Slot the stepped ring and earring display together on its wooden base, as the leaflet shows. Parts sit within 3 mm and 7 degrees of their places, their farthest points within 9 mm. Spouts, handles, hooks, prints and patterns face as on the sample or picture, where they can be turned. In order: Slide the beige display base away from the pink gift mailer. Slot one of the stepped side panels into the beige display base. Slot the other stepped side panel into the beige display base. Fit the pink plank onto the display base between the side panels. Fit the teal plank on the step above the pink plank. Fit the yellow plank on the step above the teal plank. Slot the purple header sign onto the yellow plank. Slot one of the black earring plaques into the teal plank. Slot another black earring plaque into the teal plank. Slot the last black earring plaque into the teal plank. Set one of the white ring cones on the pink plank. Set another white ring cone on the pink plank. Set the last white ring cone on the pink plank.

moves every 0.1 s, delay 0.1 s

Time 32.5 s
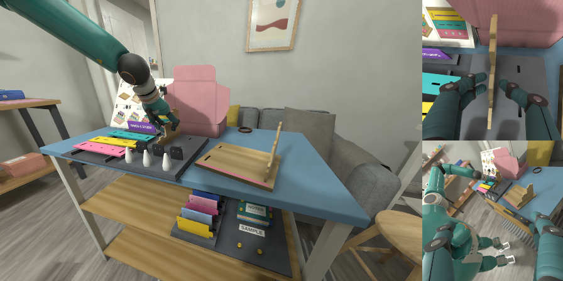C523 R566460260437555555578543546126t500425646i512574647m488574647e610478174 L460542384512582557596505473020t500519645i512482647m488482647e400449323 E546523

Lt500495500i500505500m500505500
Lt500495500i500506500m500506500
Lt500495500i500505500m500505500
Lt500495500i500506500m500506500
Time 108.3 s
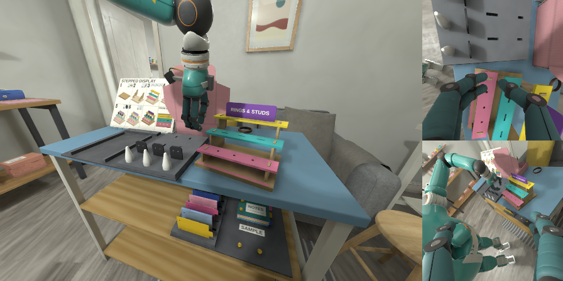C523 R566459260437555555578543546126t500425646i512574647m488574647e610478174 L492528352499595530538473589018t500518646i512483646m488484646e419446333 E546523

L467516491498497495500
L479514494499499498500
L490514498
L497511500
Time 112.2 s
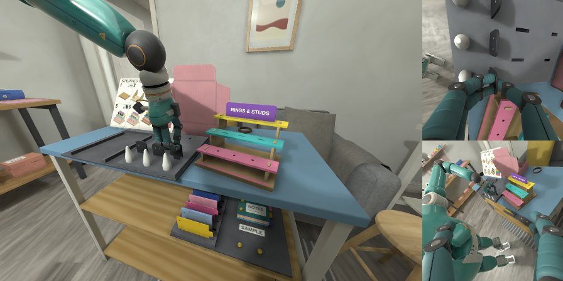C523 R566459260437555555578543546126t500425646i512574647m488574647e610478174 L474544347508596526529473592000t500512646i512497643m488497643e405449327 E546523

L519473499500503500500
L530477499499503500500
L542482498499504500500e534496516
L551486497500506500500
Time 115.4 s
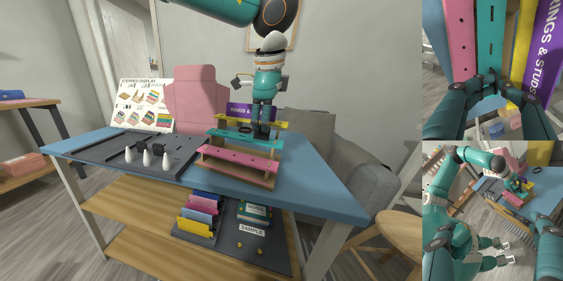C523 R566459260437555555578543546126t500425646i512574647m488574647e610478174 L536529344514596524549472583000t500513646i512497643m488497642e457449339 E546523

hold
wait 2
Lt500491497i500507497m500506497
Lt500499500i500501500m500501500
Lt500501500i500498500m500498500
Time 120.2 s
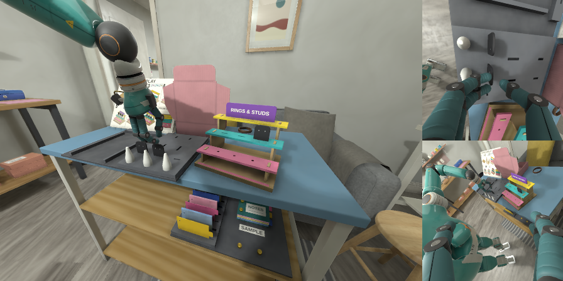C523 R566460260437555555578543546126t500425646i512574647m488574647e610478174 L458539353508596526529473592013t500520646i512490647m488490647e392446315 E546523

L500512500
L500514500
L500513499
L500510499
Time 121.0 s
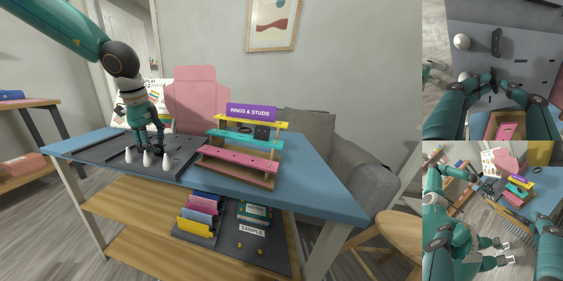C523 R566460260437555555578543546126t500425646i512574647m488574647e610478174 L458547352508596525529474592013t500520646i512490647m488490647e395447319 E546523

Lt500486498i500513494m500512494
hold
Lt500486497i500511494m500511494
Lt500484495i500511493m500511493
Lt500483494i500513493m500514492
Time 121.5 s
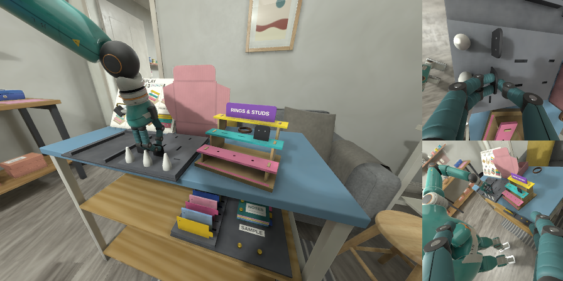C523 R566460260437555555578543546126t500425646i512574647m488574647e610478174 L458547352508596525529474592000t500513646i512496644m488496644e395447319 E546523

Li500513493
hold
hold
hold
L500495500
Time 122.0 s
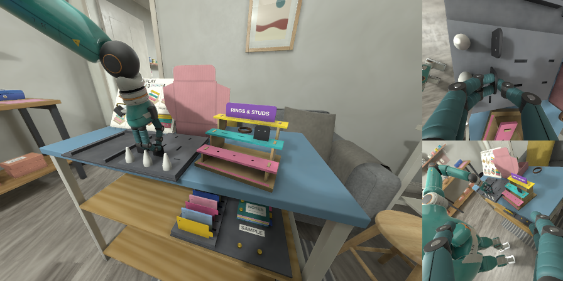C523 R566460260437555555578543546126t500425646i512574647m488574647e610478174 L458547352508596525529474592000t500512646i512496644m488496643e395447319 E546523

L501488500
L503481500
L507476500
L515474499500501500500
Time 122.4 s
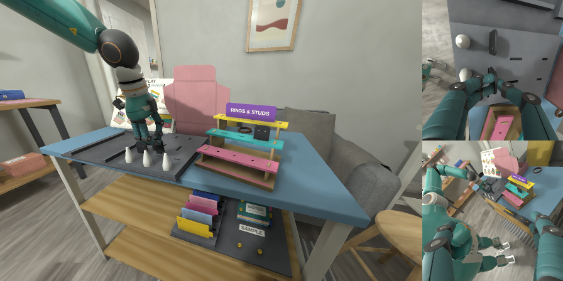C523 R566460260437555555578543546126t500425646i512574647m488574647e610478174 L459541352508596525529473592000t500512646i512496644m488496643e394446317 E546523

L525476499500503500500
L536481500500504500500
L544486500500505501500
L549489499500505501500
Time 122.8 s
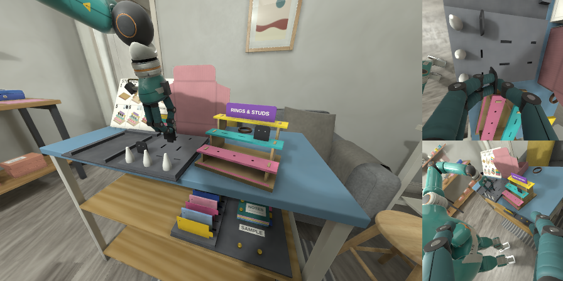C523 R566460260437555555578543546126t500425646i512574647m488574647e610478174 L469532352509596525532473591000t500512646i512496644m488496643e397446320 E546523

L551490499500505500500e540499525
L551490499500506500500e542495522
L551488499500506500500e544495519
L550489498500506500500e543498516
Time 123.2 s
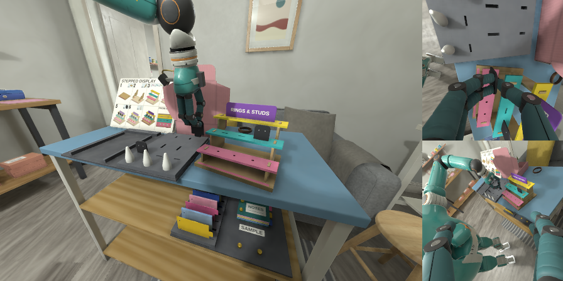C523 R566459260437555555578543546126t500425646i512574647m488574647e610478174 L493526351511597524541474587000t500512646i512496644m488496643e414445331 E546523

L550489499500505499500
L547490499500505499500
L542494499500504500500
L534493499500503500500
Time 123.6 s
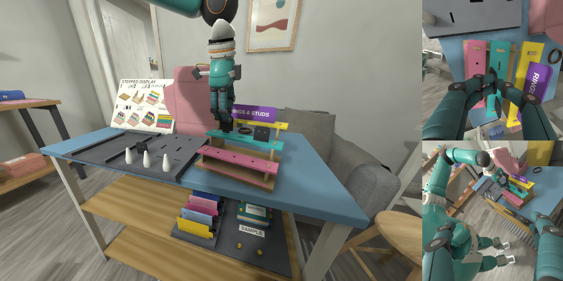C523 R566460260437555555578543546126t500425646i512574647m488574647e610479174 L512523351513597523547474584000t500512646i512496644m488496643e432446337 E546523

L524496499
L513504500
L505510500
L501508500
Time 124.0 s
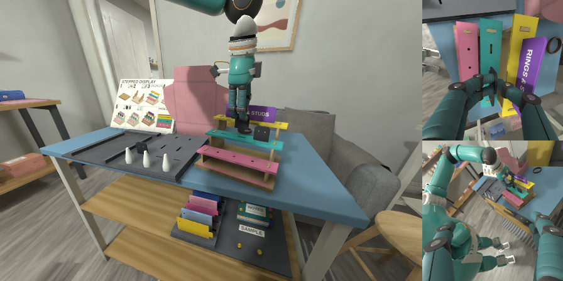C523 R566460260437555555578543546126t500425646i512574647m488574647e610479174 L523523350513597522549474583000t500512646i512496644m488496643e443446338 E546523

hold
hold
hold
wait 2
L501504503499500501500
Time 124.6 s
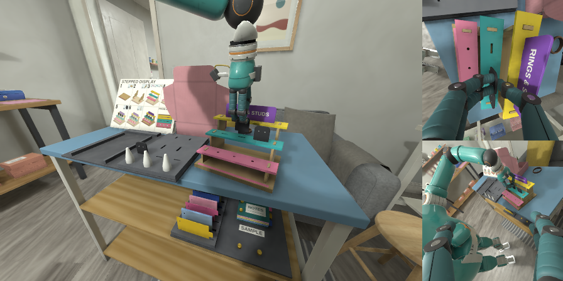C523 R566460260437555555578543546126t500425646i512574647m488574647e610479174 L523524350513597522549474583000t500512646i512496644m488496643e443447339 E546523

L503508505
L503508503499500501500
L501505501
L500505500
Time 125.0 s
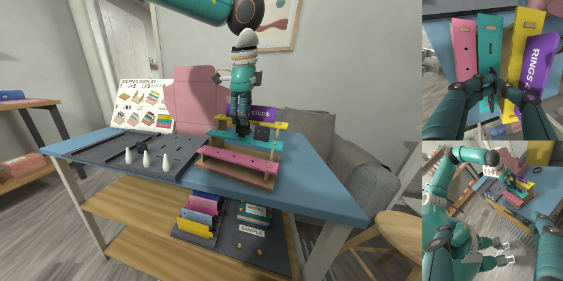C523 R566460260437555555578543546126t500425646i512574647m488574647e610479174 L524527351512597521549476584000t500512646i512496644m488496643e445448339 E546523

L499506500
L499506500e501500501
L500506500e501500501
Le503499500
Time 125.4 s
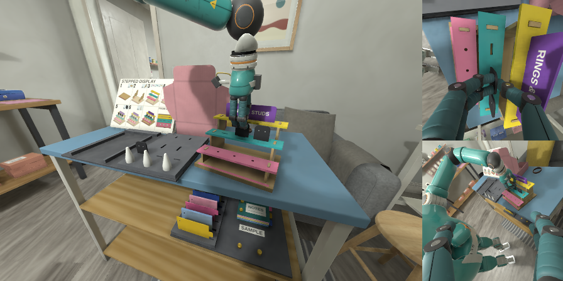C523 R566460260437555555578543546126t500425646i512574647m488574647e610478174 L524529351512597521549476584000t500512646i512497643m488497643e446448339 E546523

L500501500
hold
hold
hold
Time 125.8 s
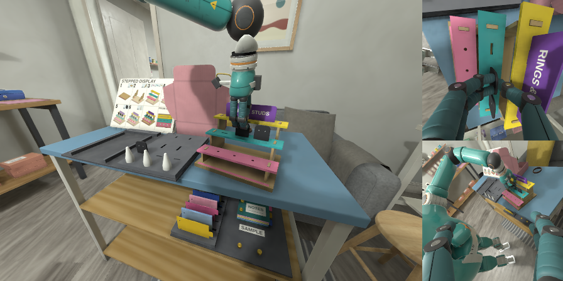C523 R566459260437555555578543546126t500425646i512574647m488574647e610478174 L524529351512597521549476584000t500512646i512497643m488497643e446448339 E546523

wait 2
Lt500492497i500506497m500507497
Lt500500499i500501500m500501500
Lt500502500i500499500m500499500
Lt500502500i500497500m500497500
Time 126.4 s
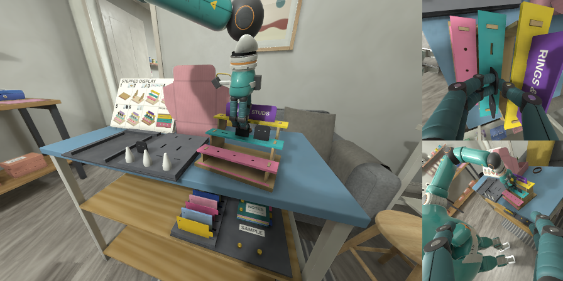C523 R566459260437555555578543546126t500425646i512574647m488574647e610478174 L524529351512597521549476584001t500514647i512497643m488497643e446448339 E546523

Lt500502500i500495500m500495500
Lt500505499i500491501m500491501
Lt500503499i500491502m500491502
Li500492503m500492503
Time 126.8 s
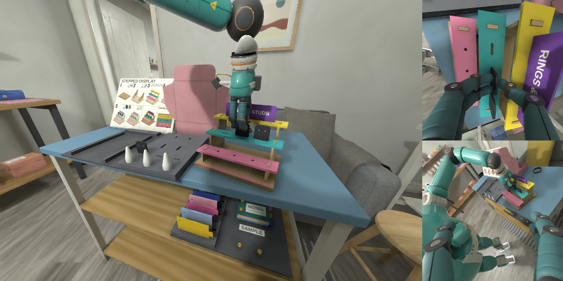C523 R566459260437555555578543546126t500425646i512574647m488574647e610478174 L524529351512597521549476584010t500518646i512490644m488491644e446448339 E546523

Li500495502
Lt500499500m500497502
L500496500i500498501m500498501
L499489500
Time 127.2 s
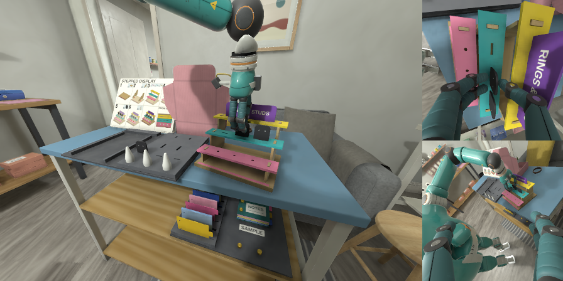C523 R566459260437555555578543546126t500425646i512574647m488574647e610478174 L524529351512597521549476584017t500519646i512485646m488485646e446448339 E546523

L493486500
L485490501m500499500
L474498502500499500500
L463504503500497500500
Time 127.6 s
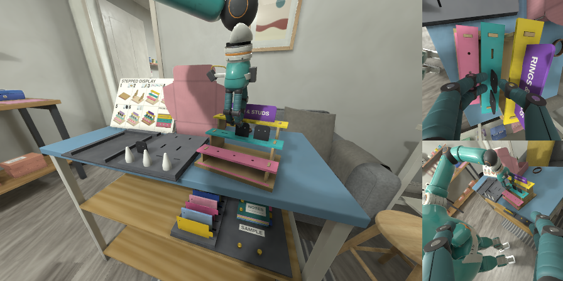C523 R566459260437555555578543546126t500425646i512574647m488574647e610478174 L519524352512597521549476584017t500518646i512483647m488483647e442446339 E546523

L453507503500496500500
L448508503500495500500
L445508503501495500500
L445508503501495500500
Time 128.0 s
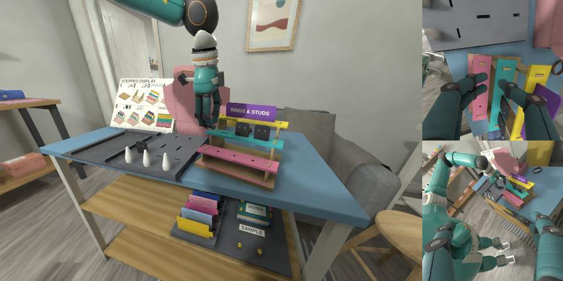C523 R566459260437555555578543546126t500425646i512574647m488574647e610478174 L499527353511597522544475586018t500518646i512483647m488483647e425446335 E546523

L445509503500495500500
L446509504500495500500
L445509504500495500500
L445508504500495500500
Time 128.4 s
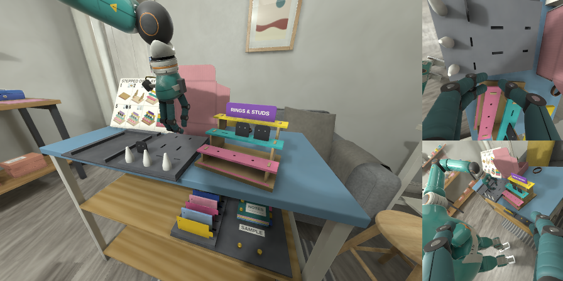C523 R566459260437555555578543546126t500425646i512574647m488574647e610478174 L475531355510597524537474589018t500518646i512483647m488483647e404446326 E546523

L446508503501495499500
L447508503501495500500e468500467
L454507503500496500500
L463506503
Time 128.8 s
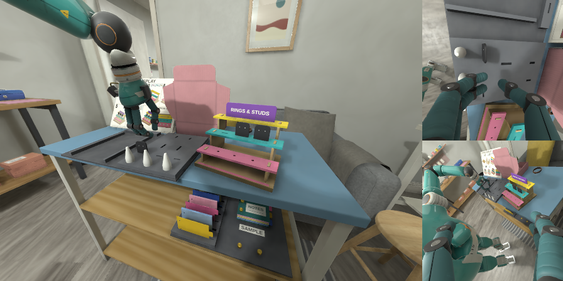C523 R566459260437555555578543546126t500425646i512574647m488574647e610478174 L452535357508596525530473591018t500518646i512483647m488483647e389445312 E546523

L474508502
L487511501
L496510501
L499505500
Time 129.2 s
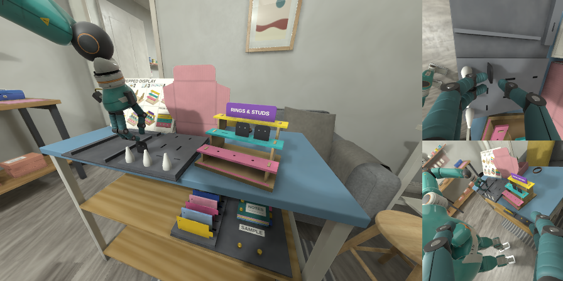C523 R566459260437555555578543546126t500425646i512574647m488574647e610478174 L443539357508596525530473592018t500518646i512483647m488483647e384445305 E546523

L500501500
hold
Lt500503500m500501500
Li500507500m500507500
hold
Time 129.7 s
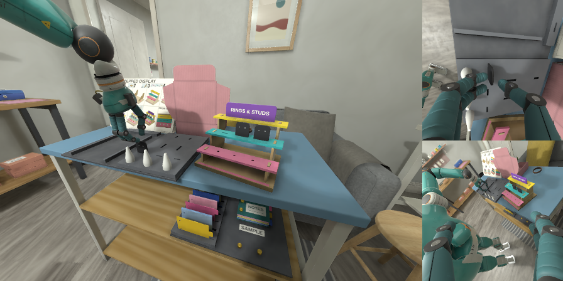C523 R566459260437555555578543546126t500425646i512574647m488574647e610478174 L442539357508596525530473592018t500518646i512483647m488483647e384445306 E546523

hold
hold
hold
hold
hold
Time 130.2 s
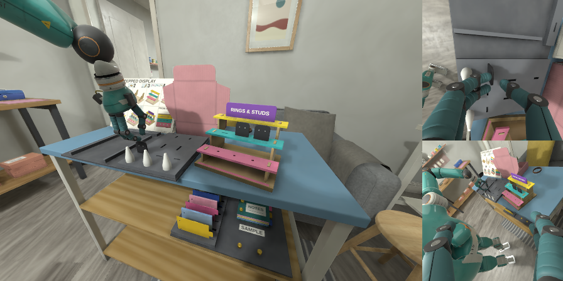C523 R566459260437555555578543546126t500425646i512574647m488574647e610478174 L442539357508596525530473592014t500521646i512490647m488490647e384445306 E546523

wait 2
L500504500500499500500
L500508500
L500512500500499500500
L500514500500498500500
L500513500
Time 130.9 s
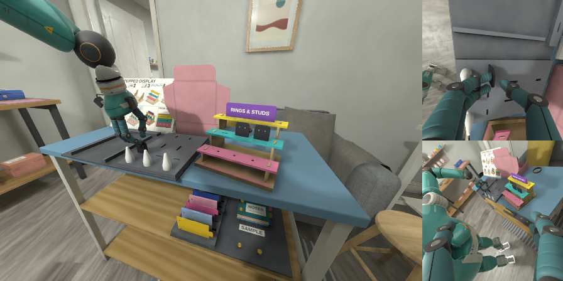C523 R566459260437555555578543546126t500425646i512574647m488574647e610478174 L442541357508596525529473592014t500521646i512490647m488490647e386445307 E546523

L500510500
L500506500
hold
hold
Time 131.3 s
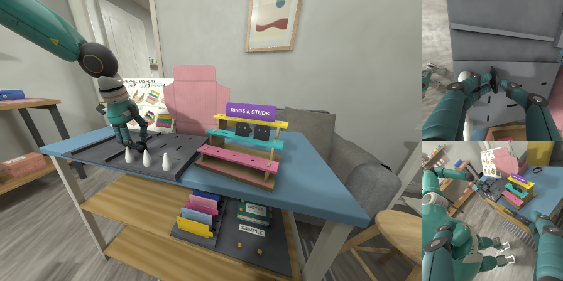C523 R566459260437555555578543546126t500425646i512574647m488574647e610478174 L443547357508596525527474593014t500521646i512490647m488490647e387446310 E546523

Lt500491500i500509495m500509495
Lt500485498i500512494m500513494
Lt500485497i500511494m500512494
Lt500485495i500510493m500511493
Lt500481493i500514492m500514492
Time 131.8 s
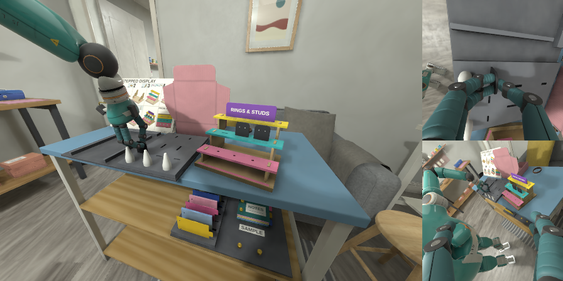C523 R566459260437555555578543546126t500425646i512574647m488574647e610478174 L443547357508596525527474593000t500514646i512497643m488497643e387446310 E546523

hold
hold
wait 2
L500495500
L501489500
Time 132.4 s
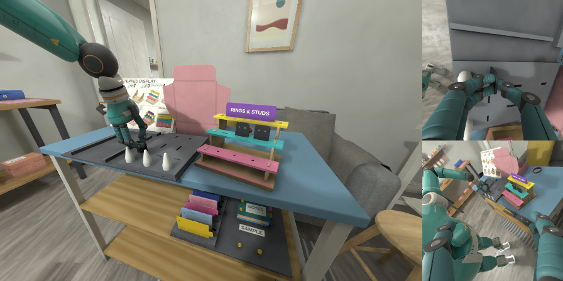C523 R566459260437555555578543546126t500425646i512574647m488574647e610478174 L443547358508596525527473592000t500512647i512497643m488497643e387446310 E546523

L504483499
L510480500
L521482501500501500500
L532485501500503500500
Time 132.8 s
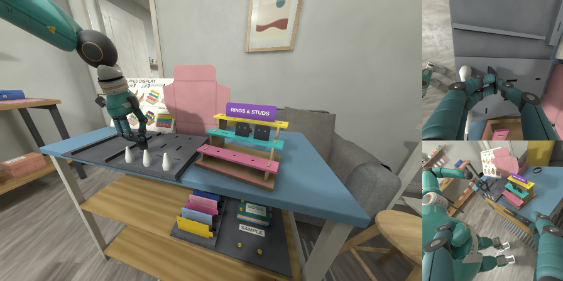C523 R566459260437555555578543546126t500425646i512574647m488574647e610478174 L445540357508596526527473592000t500512647i512497643m488497643e386445308 E546523

L542486501500505500500
L548486500500506500500
L551486500500506500500
L551486501500505500500
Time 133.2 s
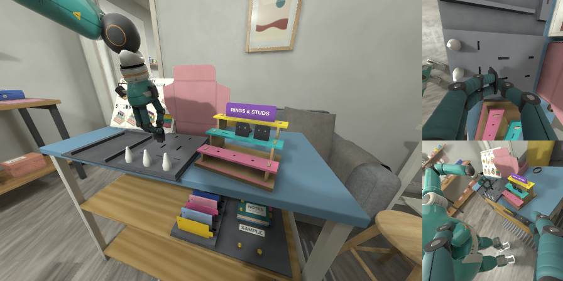C523 R566459260437555555578543546126t500425646i512574647m488574647e610478174 L462534357509596525533473591000t500512647i512497643m488497643e393446317 E546523

L551486501500505500500
L550486501500506500500
L550486501500506500500e540498521
L550486501500506500500e541495519
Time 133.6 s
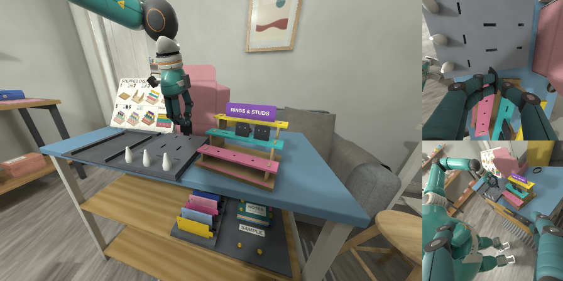C523 R566459260437555555578543546126t500425646i512574647m488574647e610478174 L481528357511596524539474588000t500512647i512497643m488497643e408447328 E546523

L547487501500505500500
L542489500500505500500
L533492500
L525495500
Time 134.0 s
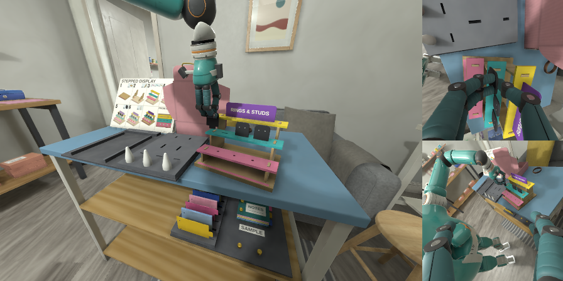C523 R566459260437555555578543546126t500425646i512574647m488574647e610478174 L504522358512597523547474584000t500512647i512497643m488497643e425445335 E546523

L514503500
L505509500
L500508501
hold
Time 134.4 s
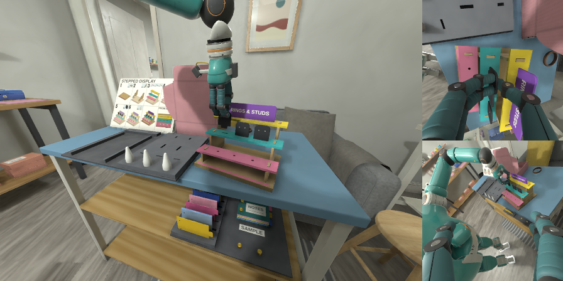C523 R566459260437555555578543546126t500425646i512574647m488574647e610478174 L511523357513597523548474584000t500512647i512497643m488497643e432446337 E546523

hold
hold
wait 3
L501502500501500499500
L502504501502500499500
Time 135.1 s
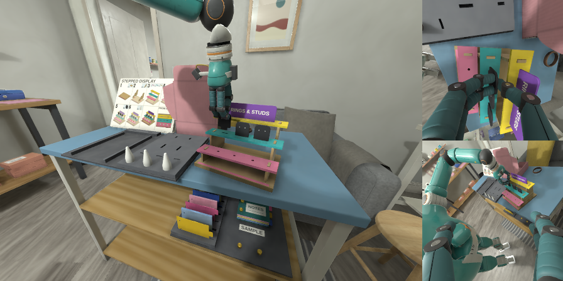C523 R566459260437555555578543546126t500425646i512574647m488574647e610478174 L511523358513596523548474584000t500512647i512497643m488497643e432446337 E546523

L501505502502500499500
L501506502502500499500
L500506501
L501505500
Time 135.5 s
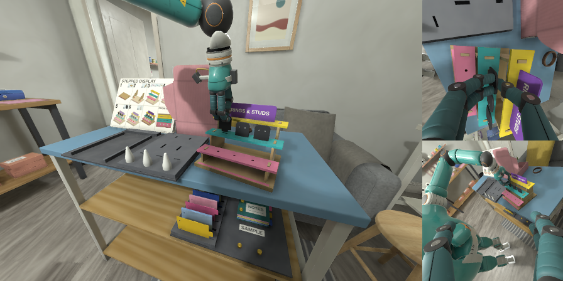C523 R566459260437555555578543546126t500425646i512574647m488574647e610478174 L512526358515596526548470583000t500512647i512497643m488497643e432447337 E546523

L500505500
L500506500
L500507500
L500506500
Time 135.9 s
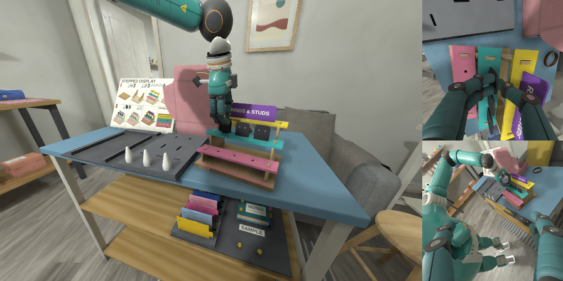C523 R566459260437555555578543546126t500425646i512574647m488574647e610478174 L512528358515596526548470583000t500512647i512497643m488497643e432448338 E546523

hold
L500502500
hold
hold
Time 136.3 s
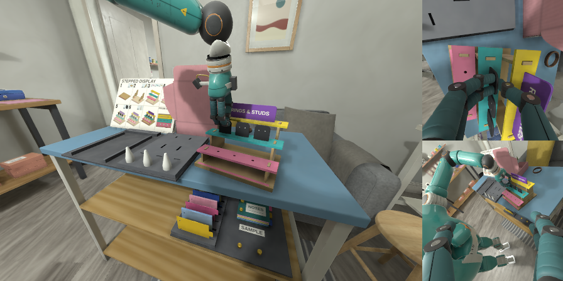C523 R566459260437555555578543546126t500425646i512574647m488574647e610478174 L512529359515595526547470583000t500512647i512497643m488497643e433448338 E546523

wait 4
Lt500491497i500507497m500507497
Lt500499500i500501500m500501500
Lt500501500i500498500m500498500
L500502500t500502499i500497500m500497500
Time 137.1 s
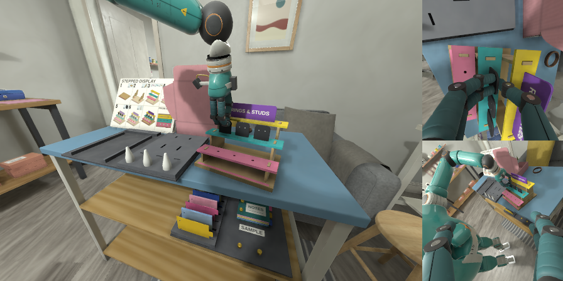C523 R566459260437555555578543546126t500425646i512574647m488574647e610478174 L512529359515595526548470583000t500514648i512497643m488497643e433448338 E546523

Lt500503499i500496500m500496500
Lt500506499i500491502m500491502
Lt500504499i500490503m500490503
Lt500502499
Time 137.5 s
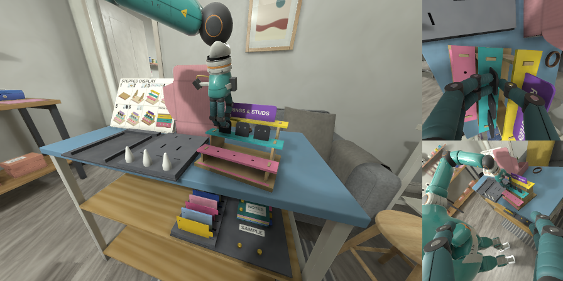C523 R566459260437555555578543546126t500425646i512574647m488574647e610478174 L512529358515596526548470583010t500519647i512491644m488491644e433448338 E546523

Lt500499499i500495502m500495502
Li500497501m500497501
Li500498501m500498501
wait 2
L500499500t500501500i500498500m500498500
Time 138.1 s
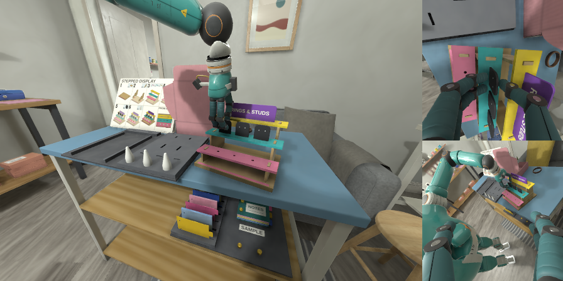C523 R566459260437555555578543546126t500425646i512574647m488574647e610478174 L512529358515596526548470583017t500519645i512484646m488484646e433448338 E546523

L500493500t500505500i500494500m500494500
L498488499
L493489496
L488495493500501500500e488495496
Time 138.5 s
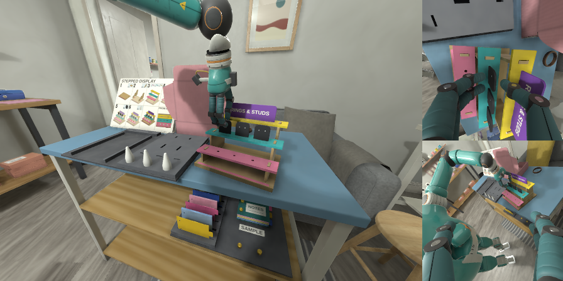C523 R566459260437555555578543546126t500425646i512574647m488574647e610478174 L511526358515595526548470583027t500523646i512479646m488479646e432447337 E546523

L482501491500505502500e486495495
L478505488499509505500
L476506487499513507500
L474510486499515508500
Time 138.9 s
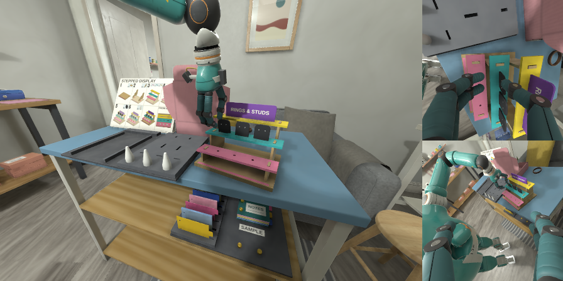C523 R566459260437555555578543546126t500425646i512574647m488574647e610478174 L504525355514596525554472579029t500524645i512478647m488478646e426445335 E546523

L472513485499516509500
L471516485498516511500t500494499
L470519484497515512500t500491499
L468522483496515512500t500485498
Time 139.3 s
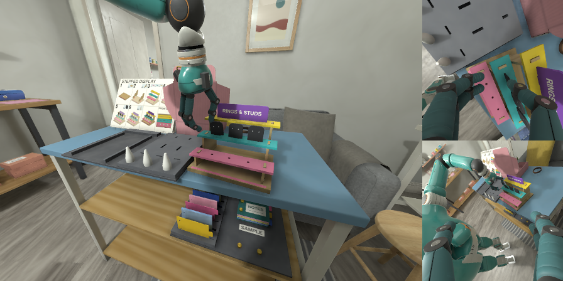C523 R566460260437555555578543546126t500425646i512574647m488574647e610478175 L494526349509596525575477562041t500536646i512478647m488478646e418445333 E546523

L466525482495516513500t500480498
L464528481494516515500t500474497
L463530480493515517500t500467496
R499500503 L503501504499497499500t500473497i500489500m500489500
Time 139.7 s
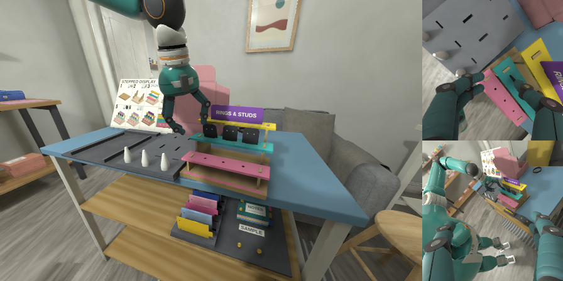C523 R566460260437555555577543546126t500425646i512574647m488574647e610479175 L486527345508596527587481544051t500546646i512478647m488478646e410446330 E546523

Lt500469497
Lt500486497
Lt500508501
Lt500514502
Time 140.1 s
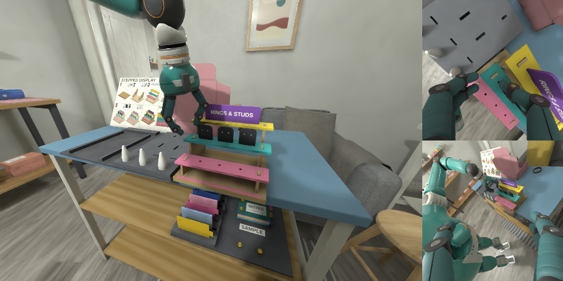C523 R566459261437555555578543546126t500425646i512574647m488574647e611478174 L487527345510596526586478547034t500519644i512468647m488468647e410446329 E546523

Lt500513502
hold
hold
Lt500502500
